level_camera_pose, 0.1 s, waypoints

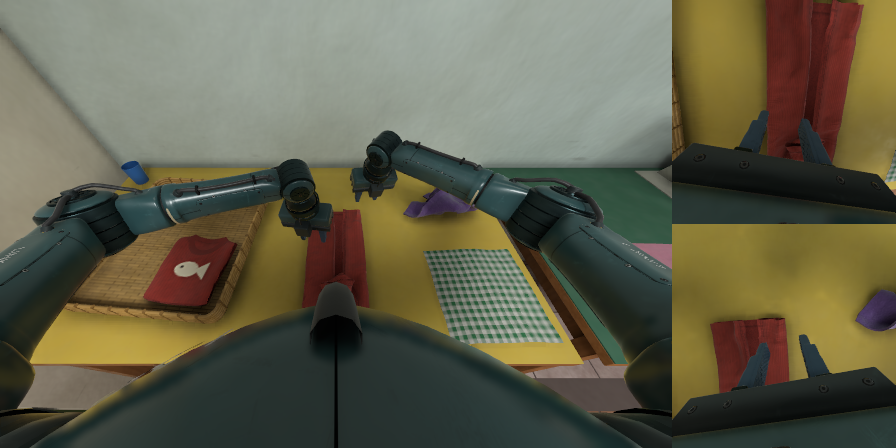R 90 468 500, -7 95 32, 99 2 17, 42. L -58 472 355, 7 99 15, 98 -4 -18, 43. Base. Head 0 50. Camera 588, 0 77 64, 100 0 0
R522617375493595532599502517042 L485618339507599515598496482043 B500500500 E500500

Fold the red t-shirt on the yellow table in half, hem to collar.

R521622379483592534592502540042 L483623356517595525591495458040 E500499
